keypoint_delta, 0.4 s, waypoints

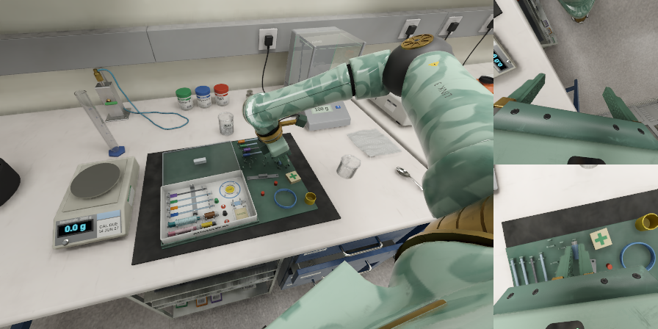R 114 457 448, 40 91 11, 27 0 -96, 11. L -462 270 -67, 1 100 0, -38 0 -92, 110. Base. Camera 508, 0 73 68, 100 0 0

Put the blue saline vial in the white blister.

R449466450501500497498500505 L500500500 B500500500
